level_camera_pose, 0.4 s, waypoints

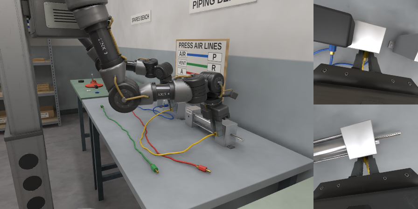R 238 336 787, 23 97 11, 44 0 -90, 15. L 87 336 1099, 25 96 12, 44 0 -90, 16. Base. Camera 394, 0 28 96, 100 -1 0
R560584447523597511544500410015 L522584525525596512544500410016 B500500500

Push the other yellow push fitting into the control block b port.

R559584446523597511543500410035 L521584524525596512544500410036
